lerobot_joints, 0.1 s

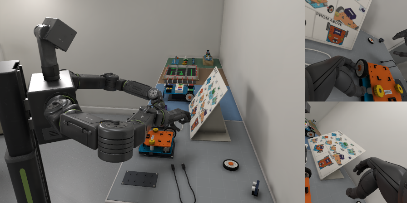R joints 110 70 -120 132 10 -49 91, 540 -218 146, 57 9 -82, 81 13 58, 44, tips 13 11 104, 20 68 106, 5 68 105, -8 34 55, -18 33 50. L joints 75 28 -88 80 122 -45 42, 519 -58 57, -59 -71 -38, -78 41 47, 48, tips 13 -11 105, 20 -71 106, 5 -73 105, -8 -34 55, -18 -33 49. Torso joints 612. Base. Camera 87 -1062 645, 33 87 -38, 93 -36 -1
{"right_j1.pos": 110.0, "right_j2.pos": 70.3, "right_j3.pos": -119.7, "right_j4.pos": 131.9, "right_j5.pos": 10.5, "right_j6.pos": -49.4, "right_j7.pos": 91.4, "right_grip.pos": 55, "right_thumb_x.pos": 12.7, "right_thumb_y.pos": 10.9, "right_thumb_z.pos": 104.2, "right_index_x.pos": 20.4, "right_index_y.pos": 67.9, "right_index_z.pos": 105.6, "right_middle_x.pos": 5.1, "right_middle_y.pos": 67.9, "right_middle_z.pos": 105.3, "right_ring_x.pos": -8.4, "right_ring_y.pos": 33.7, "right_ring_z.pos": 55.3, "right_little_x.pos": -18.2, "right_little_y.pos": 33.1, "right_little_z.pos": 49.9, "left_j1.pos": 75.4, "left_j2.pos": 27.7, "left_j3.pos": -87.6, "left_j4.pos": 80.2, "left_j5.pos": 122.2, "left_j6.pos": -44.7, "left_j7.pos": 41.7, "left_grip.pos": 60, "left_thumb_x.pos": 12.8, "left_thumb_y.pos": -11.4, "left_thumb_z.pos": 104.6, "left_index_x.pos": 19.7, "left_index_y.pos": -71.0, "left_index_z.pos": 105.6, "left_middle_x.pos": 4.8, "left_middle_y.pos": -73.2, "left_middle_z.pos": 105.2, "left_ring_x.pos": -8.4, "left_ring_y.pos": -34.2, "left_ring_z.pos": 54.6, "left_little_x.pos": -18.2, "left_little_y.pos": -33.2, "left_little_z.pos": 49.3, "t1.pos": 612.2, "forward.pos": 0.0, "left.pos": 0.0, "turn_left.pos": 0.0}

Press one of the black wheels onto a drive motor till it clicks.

{"right_j1.pos": 110.0, "right_j2.pos": 70.3, "right_j3.pos": -119.7, "right_j4.pos": 131.9, "right_j5.pos": 10.5, "right_j6.pos": -49.4, "right_j7.pos": 91.4, "right_grip.pos": 55, "right_thumb_x.pos": 13.0, "right_thumb_y.pos": 10.9, "right_thumb_z.pos": 104.2, "right_index_x.pos": 20.4, "right_index_y.pos": 68.1, "right_index_z.pos": 105.7, "right_middle_x.pos": 5.1, "right_middle_y.pos": 68.0, "right_middle_z.pos": 105.3, "right_ring_x.pos": -8.2, "right_ring_y.pos": 33.7, "right_ring_z.pos": 55.0, "right_little_x.pos": -18.0, "right_little_y.pos": 33.2, "right_little_z.pos": 50.0, "left_j1.pos": 75.7, "left_j2.pos": 27.2, "left_j3.pos": -88.2, "left_j4.pos": 81.1, "left_j5.pos": 121.8, "left_j6.pos": -43.8, "left_j7.pos": 42.8, "left_grip.pos": 72, "left_thumb_x.pos": 12.8, "left_thumb_y.pos": -4.1, "left_thumb_z.pos": 104.9, "left_index_x.pos": 20.0, "left_index_y.pos": -74.4, "left_index_z.pos": 105.2, "left_middle_x.pos": 4.8, "left_middle_y.pos": -74.5, "left_middle_z.pos": 105.1, "left_ring_x.pos": -8.4, "left_ring_y.pos": -33.2, "left_ring_z.pos": 55.5, "left_little_x.pos": -18.1, "left_little_y.pos": -32.2, "left_little_z.pos": 49.7, "t1.pos": 612.2, "forward.pos": 0.0, "left.pos": 0.1, "turn_left.pos": 0.0}
